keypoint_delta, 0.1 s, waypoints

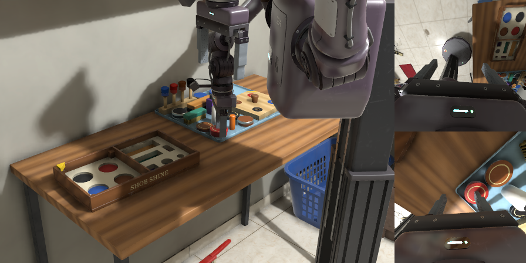R 83 690 1411, 0 100 -8, -11 8 99, 68. L 49 316 941, 0 100 0, -56 0 83, 110. Base. Camera 734, 0 44 90, 100 -1 0

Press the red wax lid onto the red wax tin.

R497494518504498496503501496 L501499500500501500499500499 B500500500
